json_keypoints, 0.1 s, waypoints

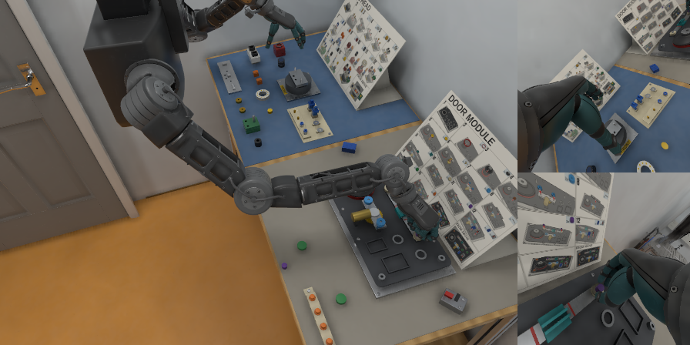R 689 -438 74, 4 -2 -100, 64 -77 5, 19, tips 16 29 124, 24 63 125, 6 64 125, -10 42 57. L 417 252 254, 0 -1 -100, -98 20 0, 96, tips 15 12 123, 21 -106 124, 4 -106 125, -13 -107 122. Base. Camera 264 -1008 1097, 0 64 -77, 99 -10 -8
{"right": {"points": [684.1, -435.2, 193.6, 676.8, -423.0, 72.8, 702.0, -453.0, 74.7], "thumb": [15.8, 29.5, 123.7], "index": [24.1, 63.4, 124.7], "middle": [6.5, 64.0, 124.7], "ring": [-9.8, 41.6, 57.1]}, "left": {"points": [416.6, 252.5, 374.0, 360.1, 263.3, 253.7, 473.8, 240.4, 254.2], "thumb": [15.0, 12.1, 123.1], "index": [21.0, -105.7, 124.2], "middle": [4.0, -106.3, 125.3], "ring": [-12.5, -106.8, 121.6]}, "base": [0.0, 0.0, 0.000]}

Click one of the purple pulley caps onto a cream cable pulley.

{"right": {"points": [688.1, -435.2, 198.8, 676.0, -419.6, 78.3, 705.3, -454.5, 79.4], "thumb": [15.3, 26.8, 123.7], "index": [24.2, 66.4, 124.8], "middle": [6.5, 67.1, 124.8], "ring": [-9.8, 40.6, 62.3]}, "left": {"points": [416.8, 252.0, 374.1, 360.3, 262.4, 253.9, 474.3, 241.0, 254.3]}, "base": [0.4, 0.0, 0.000]}
